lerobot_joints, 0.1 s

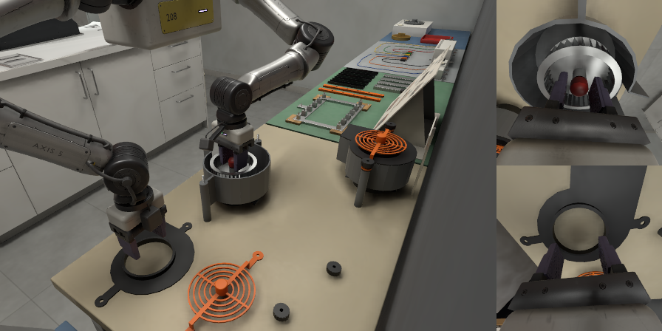R joints 46 80 -94 119 55 -54 51, 285 -420 61, -1 0 -100, 1 100 0, 60. L joints 62 -4 -102 96 -119 84 4, 313 -138 108, 0 0 -100, -98 18 0, 38. Torso joints 501. Base. Camera 711 -693 535, -45 71 -54, 85 53 -1
{"right_j1.pos": 45.9, "right_j2.pos": 80.2, "right_j3.pos": -94.5, "right_j4.pos": 118.8, "right_j5.pos": 55.2, "right_j6.pos": -54.2, "right_j7.pos": 51.4, "right_grip.pos": 63, "left_j1.pos": 62.3, "left_j2.pos": -3.5, "left_j3.pos": -102.0, "left_j4.pos": 96.4, "left_j5.pos": -118.8, "left_j6.pos": 83.9, "left_j7.pos": 4.2, "left_grip.pos": 40, "t1.pos": 500.5, "forward.pos": 0.0, "left.pos": 0.0, "turn_left.pos": 0.0}

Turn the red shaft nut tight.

{"right_j1.pos": 45.9, "right_j2.pos": 80.2, "right_j3.pos": -94.5, "right_j4.pos": 118.8, "right_j5.pos": 55.2, "right_j6.pos": -54.2, "right_j7.pos": 51.4, "right_grip.pos": 63, "left_j1.pos": 62.3, "left_j2.pos": -3.5, "left_j3.pos": -101.9, "left_j4.pos": 96.2, "left_j5.pos": -118.7, "left_j6.pos": 83.9, "left_j7.pos": 4.1, "left_grip.pos": 0, "t1.pos": 500.5, "forward.pos": 0.0, "left.pos": -0.1, "turn_left.pos": 0.0}
